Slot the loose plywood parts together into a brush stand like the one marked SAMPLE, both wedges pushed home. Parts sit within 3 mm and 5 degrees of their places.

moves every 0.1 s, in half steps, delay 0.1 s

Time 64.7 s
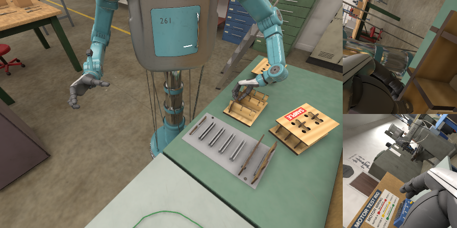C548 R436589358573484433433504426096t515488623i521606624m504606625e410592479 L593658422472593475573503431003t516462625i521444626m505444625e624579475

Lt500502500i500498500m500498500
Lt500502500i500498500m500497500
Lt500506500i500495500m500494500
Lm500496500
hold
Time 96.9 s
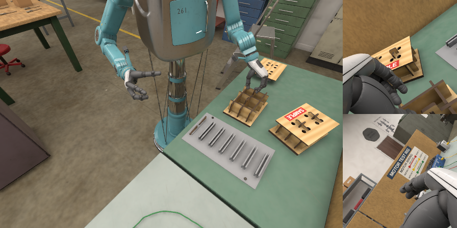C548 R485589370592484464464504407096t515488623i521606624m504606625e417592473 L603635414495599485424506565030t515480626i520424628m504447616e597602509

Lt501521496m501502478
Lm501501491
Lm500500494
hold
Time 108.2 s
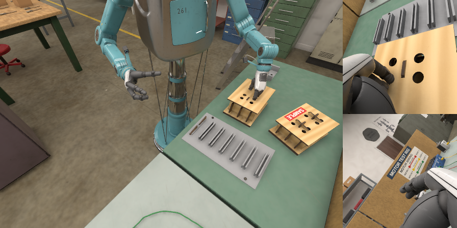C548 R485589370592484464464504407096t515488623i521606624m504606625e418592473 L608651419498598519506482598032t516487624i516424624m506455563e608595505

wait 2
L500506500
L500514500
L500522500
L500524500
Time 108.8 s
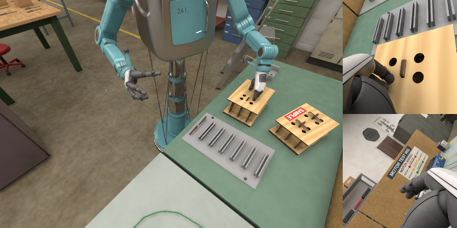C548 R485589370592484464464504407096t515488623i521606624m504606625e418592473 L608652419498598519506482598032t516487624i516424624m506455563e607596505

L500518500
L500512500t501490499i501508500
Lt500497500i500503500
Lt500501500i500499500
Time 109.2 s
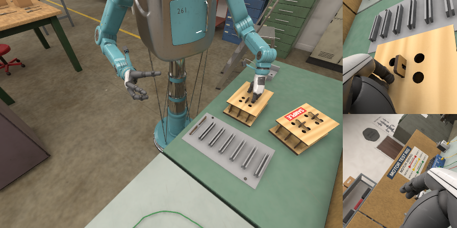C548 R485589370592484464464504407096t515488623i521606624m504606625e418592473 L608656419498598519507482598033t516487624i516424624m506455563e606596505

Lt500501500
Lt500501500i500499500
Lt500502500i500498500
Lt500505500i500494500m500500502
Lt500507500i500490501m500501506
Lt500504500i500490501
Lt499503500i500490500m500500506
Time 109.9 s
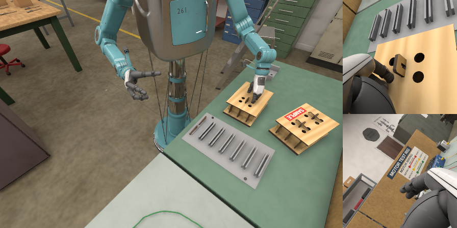C548 R485589370592484464464504407096t515488623i521606624m504606625e418592473 L608656419498598519506482598041t516492624i515417625m506456565e606596505

Lm500500506
Lt498504500i500493499
Lt497505500
Lm500500501
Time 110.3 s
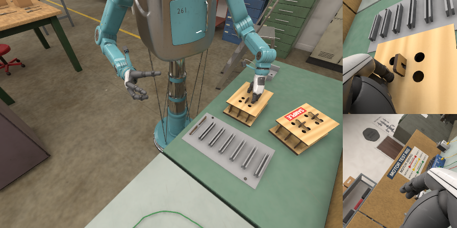C548 R485589370592484464464504407096t515488623i521606624m504606625e418592473 L608656419498598519506482598042t517492625i515413626m506456573e606596505

Lt497506499i500493499
Lt497506499
Lt496507499
Lt496508499
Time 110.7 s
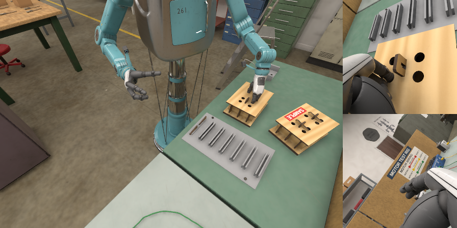C548 R485589370592484464464504407096t515488623i521606624m504606625e418592473 L608656419498598519506481598042t516491625i515413626m506456574e606596505

hold
L501496498t497509499
L500490497
L501472496t497510499
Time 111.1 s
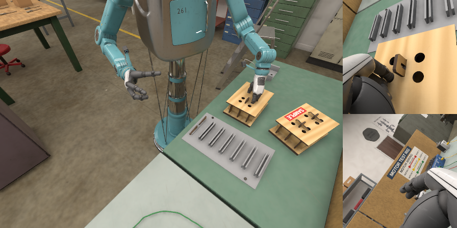C548 R485589370592484464464504407096t515488623i521606624m504606625e418592473 L608656419498598519506482598042t515491624i515413626m506456574e606596505

L501450496i500493498
L500428497t497511498
L500414500
L501424498t498512499i500491499
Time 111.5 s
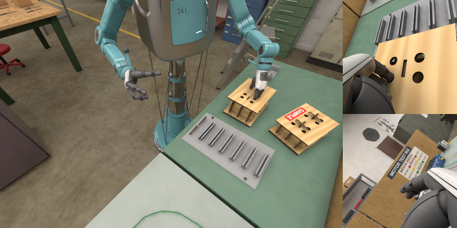C548 R485589370592484464464504407096t515488623i521606624m504606625e418592473 L608647419498598518506482598041t514492624i515414625m506456574e608595505

L500448500502500501500t500513499i500490499
L500472500
Lt501514499
Li500490499
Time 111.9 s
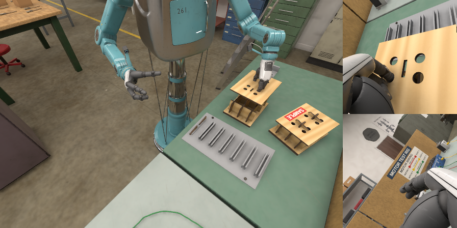C548 R485589370592484464464504407096t515488623i521606624m504606625e417592473 L608635418498598519506482598041t514491624i515413625m506456574e611593504

Lt501515498
hold
Lt501508499i500497499
Lt500498501i500506500m500500499 B500498501
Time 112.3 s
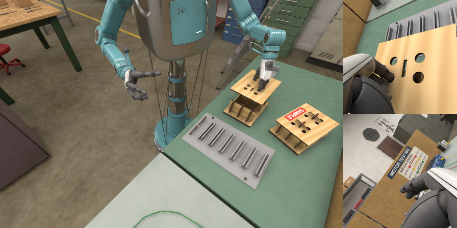C548 R485589370592484464464504407096t515488623i521606624m504606625e418592473 L608635419498598519506481598042t515492624i515413626m506456574e612592504

Lt501490500i501513499m500500497 B500496501
Li500510500 B500495502
Lt500503500i500494500m500500502 B500494503
Lt500505500i500493500m500500503 B500493504
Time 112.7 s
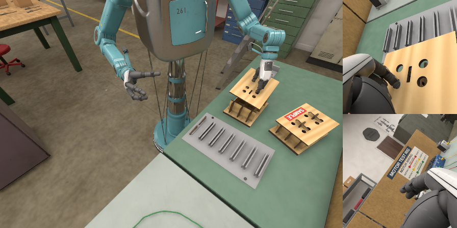C548 R484589369592484464464504407096t515488623i521606624m504606625e416592472 L607635418498598519506481598039t516490625i516418626m506456571e610592504

Li500493499 B500492504
Li500498500 B500491504
Lt499500500i500501500 B500490504
Lt500499500 B500490505
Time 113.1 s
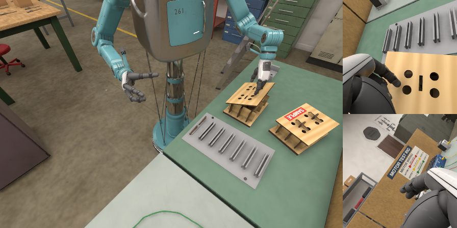C548 R483589367592484465465504406096t515488623i521606624m504606625e414592469 L605635418498598519505481598047t516495625i515410625m506456574e607592503

B501490505
B501490505
B500490505
B500491504
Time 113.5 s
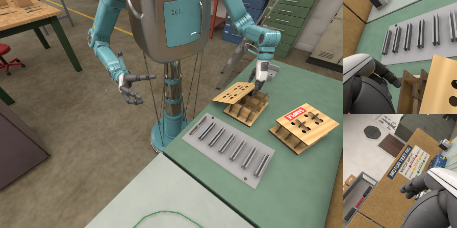C548 R481589364593484467467504406096t515488623i521606624m504606625e410592466 L602635417497598519503481598045t515494625i515412625m506456574e603592502

B500492504
B500492503
B500493503
B500495503
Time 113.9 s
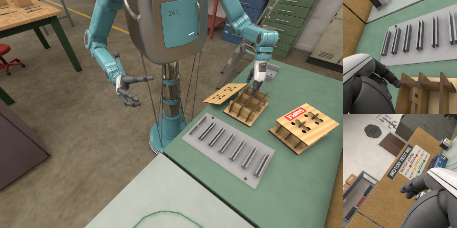C548 R479589363593484468468504405096t515488623i521606624m504606625e407592462 L600635416497598519502481598045t515494625i515412625m506456574e600592501

B500497502
hold
B500498501
B500492504
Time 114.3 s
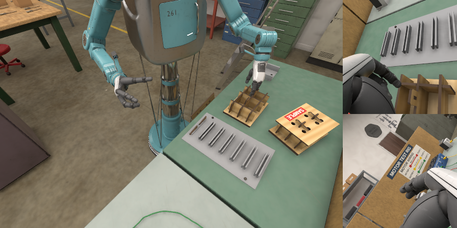C548 R478589361594484468469504405096t515488623i521606624m504606625e406592461 L599635416497598519502481598045t515494625i515412625m506456574e598592501

B500482508
B500471513
B501461518
B501453523
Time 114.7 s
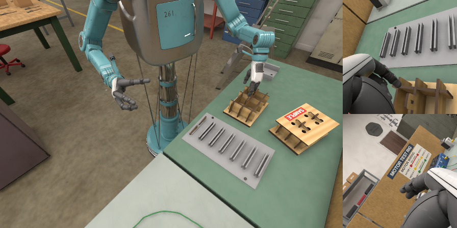C548 R476589358594484470471504404096t515488623i521606624m504606625e401592455 L595635415496598518499482598045t515494625i515412625m506456574e592592500

B502445526
B502440528
B502436530
B502434531
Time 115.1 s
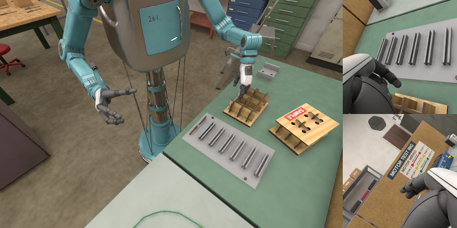C548 R466589343596484478478504402096t515488623i521606624m504606625e384592435 L581635409495598518492482598045t515494625i515412625m506456574e571592494

B502434531
B502436530
B502440529
B502446526
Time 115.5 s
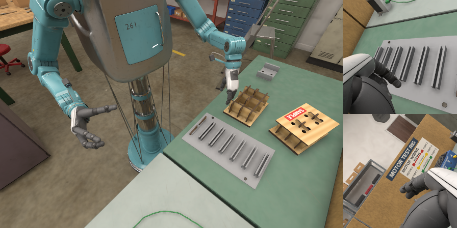C548 R455589324598484487488504401096t515488623i521606624m504606625e365592408 L563635401494598518483481597045t515494625i515412625m506456574e546592484

B502453523
B501462519
B500471514
B500481509
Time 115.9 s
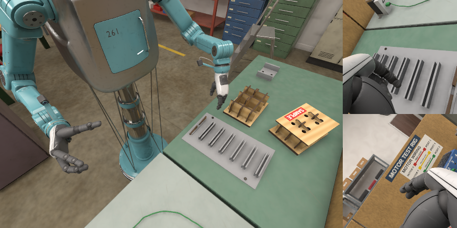C548 R450589310599484494494504400096t515488623i521606624m504606625e353592386 L552635394492598517476481595045t515494625i515412625m506456574e528592476

hold
hold
hold
hold
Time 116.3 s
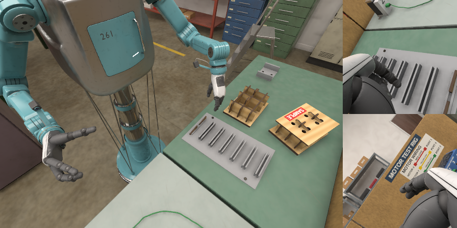C548 R448589306599484496496504400096t515488623i521606624m504606625e351592382 L549635392492598517474481595045t515494625i515412625m506456574e524592474

hold
hold
hold
hold
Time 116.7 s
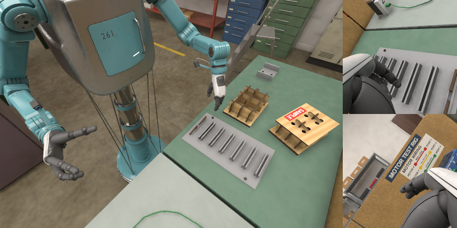C548 R448589306599484496496504400096t515488623i521606624m504606625e351592382 L549635392492598517474481595045t515494625i515412625m506456574e525592474

L499500513494482501500t500497500i500505500
L494500525489462505500t500491500i500511500
L493500535483450506500t500490500i500512500
L496500538476446508500t500490500i500512500
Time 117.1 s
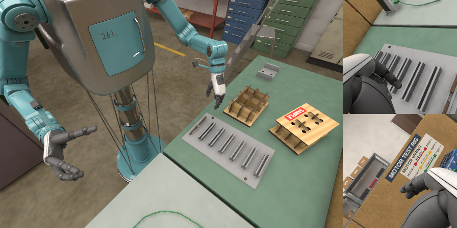C548 R448589306599484496496504400096t515488623i521606624m504606625e351592382 L548635394489599512462485591040t515491625i515417625m506456574e522594478

L498500539471448511500t500491500i500512500
L503502536466452514500t500491500i500512500
L507506531465458515500t500490500i500505500
L510516524466468514500t500496500i500502500
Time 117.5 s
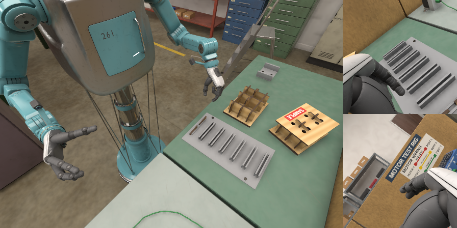C548 R448589306599484496496504400096t515488623i521606624m504606625e351592382 L548635401481597486431497573020t515479625i515432626m506456574e510599491

L506542513479482508500t500496499i500507499m500500499
L502568503492492503500t500498500i500503500m499500500
L502582499t500497499i500502499m499500500
L500582500t501491498i501506498m500500499
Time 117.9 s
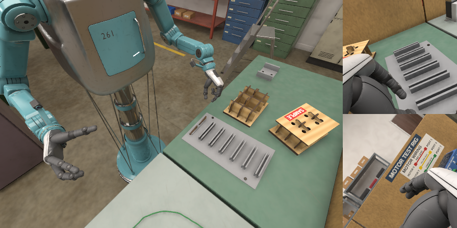C548 R448589306599484496496504400096t515488623i521606624m504606625e351592382 L549643404478592467421503561011t515473624i516438625m506456574e501601495

L498572501t500499500i500499500m501500500
L500560500t500496499i500504499m501500499
L500542500t500493498i501508498m500500497
L500524500t501488496i502512496
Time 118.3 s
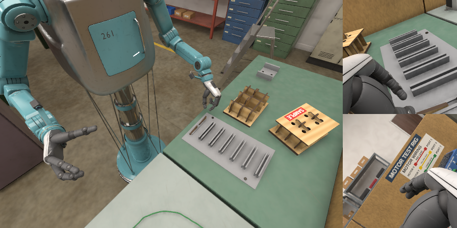C548 R448589306599484496496504400096t515488623i521606624m504606625e351592382 L549658404478592467421503561006t516469624i516440624m507456574e499602493

L500510500t499503502i499494502m500500502
Lt499507503i498489503m500500502
Lm500500502
Lm500500501
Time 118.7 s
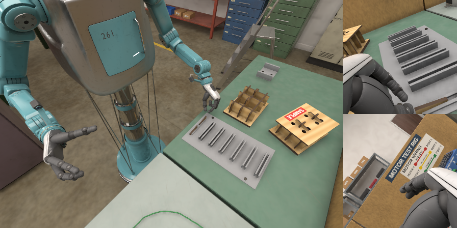C548 R448589306599484496496504400096t515488623i521606624m504606625e351592382 L549661404478592467421503561000t516464623i516444624m506456573e499602492

L499502498
L497512495t500501500
L495522492
L491530486
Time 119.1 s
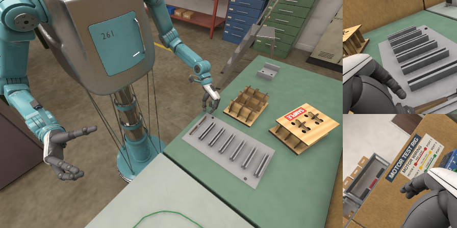C548 R448589306599484496496504400096t515488623i521606624m504606625e351592382 L549662403478592467421503561008t515469625i515437625m507456574e499603491

L490536485
L491534486
L494526490
L498514497
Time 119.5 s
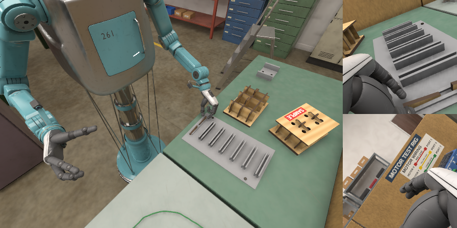C548 R448589306599484496496504400096t515488623i521606624m504606625e351592382 L547669400478592467421503561008t515470625i515437625m507456574e498604487

hold
L500500500
Lt500497500i500502500
Lt500494500i500505500
hold
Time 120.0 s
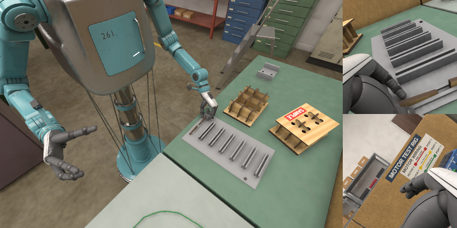C548 R448589306599484496496504400096t515488623i521606624m504606625e351592382 L547671400478592467421503561007t515469625i515437625m507456574e498604486

Lt500499500i501505500
Li501505500
Lt500501499i501505500
Li500506500
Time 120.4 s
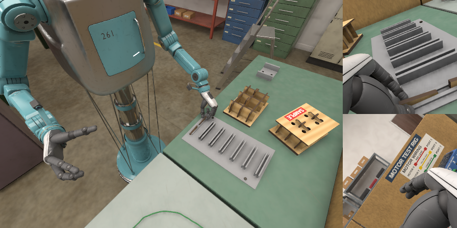C548 R448589306599484496496504400096t515488623i521606624m504606625e351592382 L547671400478592467421503561002t515467625i516443626m507456574e498604486

Lt500497499i500503499
Lt501493499i501505498m500500499
L498502501501500502500t500490498i501507497m500500497
Lt500493499i500503498
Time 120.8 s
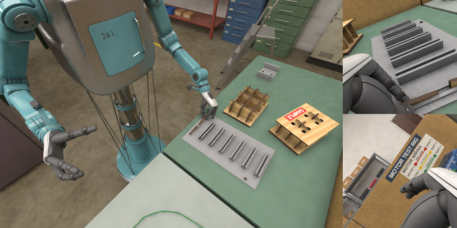C548 R448589306599484496496504400096t515488623i521606624m504606625e351592382 L547671400478592467421503561000t515466624i517448626m507456574e498604486

Li500503498m500500497
Lt501493498i501504498m500500497
Lt501492498i501505498m500500497
Li501505498m500500497
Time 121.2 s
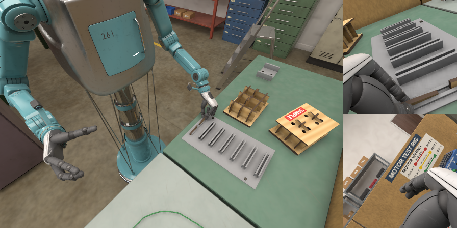C548 R448589306599484496496504400096t515488623i521606624m504606625e351592382 L547671400478592467421502561000t515465624i517448626m507456570e499604486

Lt500494498i500504498
Lt500498500i500501500m500500501
Lt500501500i500499500
Lt500501500i500499501
Lt500502500i500498501
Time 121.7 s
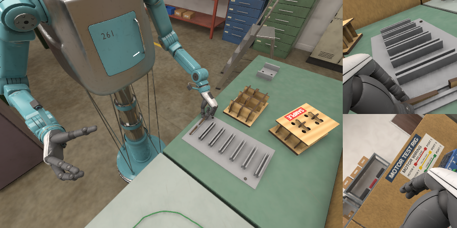C548 R448589306599484496496504400096t515488623i521606624m504606625e351592382 L547671400478592467421502561000t515465625i516447626m507456569e499604486

Lt500503500i499497501
Lt500506500i499493500m500500501
Lt500508500i498487499m500500503
Lt500504500i499486498m500500504
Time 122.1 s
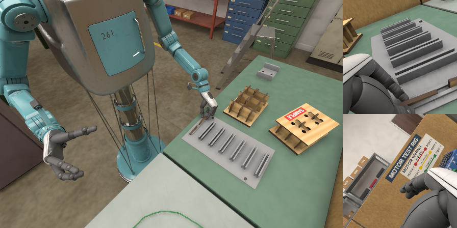C548 R448589306599484496496504400096t515488623i521606624m504606625e351592382 L546671400478592468421502561005t515470625i516444626m507456570e498604486

Lt500500499i499488498
L502498499t500497500i500498500
L503490501i500503501m500500501
L506482506i500505501
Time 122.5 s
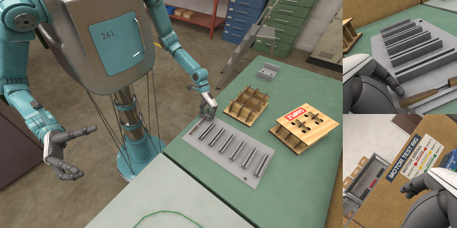C548 R448589306599484496496504400096t515488623i521606624m504606625e351592382 L546671400478592468421502561012t515471624i515432625m507456573e498604486

L508472509
L509460514
L506440510
L502420503
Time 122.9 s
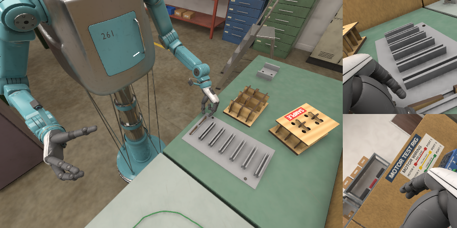C548 R448589306599484496496504400096t515488623i521606624m504606625e351592382 L548664402478592468421502561009t515470625i515436625m507456574e499603489

L500408500
L500406500
L500414500
L503428501
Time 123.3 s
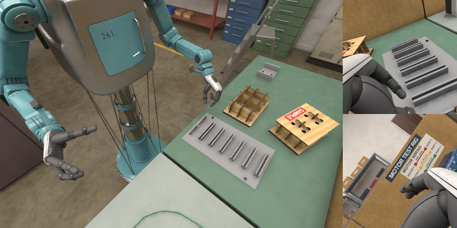C548 R448589306599484496496504400096t515488623i521606624m504606625e351592382 L548644402478592467421503561009t515470625i515437625m507456574e500602494

L502450499
L500470500
L500486500
hold
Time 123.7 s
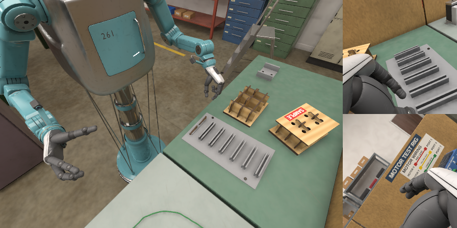C548 R448589306599484496496504400096t515488623i521606624m504606625e351592382 L548635402478592468421502561009t515470625i515437625m507456574e502601495

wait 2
Lt500501500i500498501m500500501
Lt500510501i500488502m499500511
Lt500524502i502474502m498490532
Lt500535500i502468500m497462547
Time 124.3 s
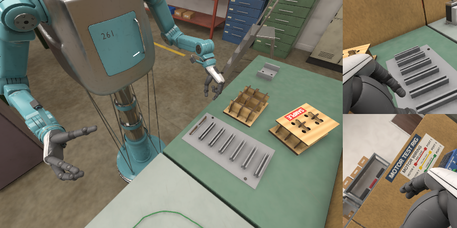C548 R448589306599484496496504400096t515488623i521606624m504606625e351592382 L548635402478592467421502561017t515475625i515429627m506457581e502600495

Lt500532498i505471497m497441538
Lt500520496i505482496m500448518
Lm501474502
Lm501490499
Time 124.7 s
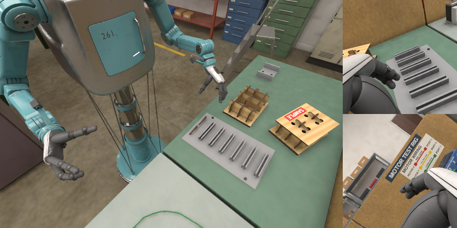C548 R448589306599484496496504400096t515488623i521606624m504606625e351592382 L548635402478592468421502561096t515510623i520396625m504399626e502600495

hold
B500498497
B502490484
B503478466
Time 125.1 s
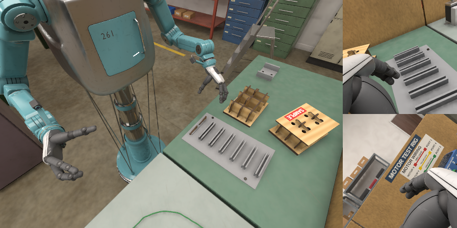C548 R447589306599484495495504400096t515488623i521606624m504606625e351592382 L548635401477592468421502562096t515512623i521394624m504394625e502600494

B504469453
B504468452
L496498498 B503474462
B502486479
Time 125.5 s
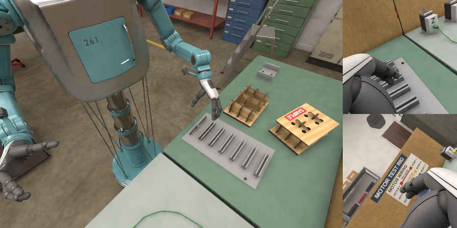C548 R425590295597484483484504401096t515488623i521606624m504606625e338592383 L536635378474592471429502570096t515512623i521394624m504394625e503600476

hold
hold
hold
hold
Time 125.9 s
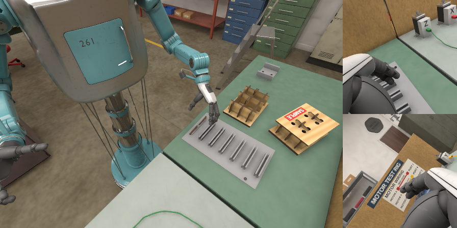C548 R419589293597484480480504402096t515488623i521606624m504606625e335592383 L533635372473592471432502573096t515512623i521394624m504394625e502600470

hold
hold
hold
hold
